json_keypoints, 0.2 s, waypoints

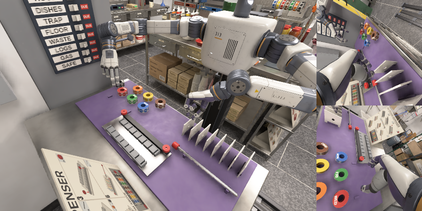R 603 -287 165, 1 0 -100, 56 83 1, 72, tips 15 3 124, 23 90 125, 7 90 126, -10 40 66, -21 39 60. L 492 96 119, 40 0 -92, -1 100 0, 4, tips 15 -33 124, 16 -60 125, 7 -44 74, -10 -40 66, -22 -39 60. Base. Camera 930 323 568, -55 -53 -65, -71 70 4
{"right": {"points": [602.0, -287.2, 284.5, 577.6, -325.1, 164.2, 628.7, -248.7, 164.9], "thumb": [14.6, 3.2, 124.1], "index": [23.4, 90.1, 125.4], "middle": [6.6, 89.9, 125.7], "ring": [-10.1, 40.2, 65.9], "little": [-21.1, 38.7, 59.9]}, "left": {"points": [444.0, 95.9, 229.4, 491.9, 107.4, 119.3, 492.0, 83.9, 119.4], "thumb": [15.2, -33.4, 124.2], "index": [15.7, -60.3, 125.3], "middle": [6.6, -43.6, 73.7], "ring": [-10.1, -39.7, 66.1], "little": [-21.5, -38.8, 60.0]}, "base": [0.0, 0.0, 0.000]}

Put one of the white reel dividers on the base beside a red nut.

{"right": {"points": [602.5, -288.1, 284.5, 578.4, -327.0, 164.6, 627.2, -249.8, 164.5], "thumb": [14.7, 3.3, 124.1], "index": [23.4, 90.3, 125.4], "middle": [6.6, 90.1, 125.7], "ring": [-10.2, 40.6, 64.9], "little": [-20.9, 38.6, 60.0]}, "left": {"points": [432.8, 95.5, 227.6, 482.9, 107.0, 118.5, 482.8, 83.2, 118.5], "thumb": [15.3, -33.0, 124.3], "index": [15.4, -61.1, 124.8], "middle": [6.6, -43.6, 73.8], "ring": [-10.1, -39.6, 66.1], "little": [-21.3, -38.8, 60.1]}, "base": [0.0, 0.1, 0.000]}
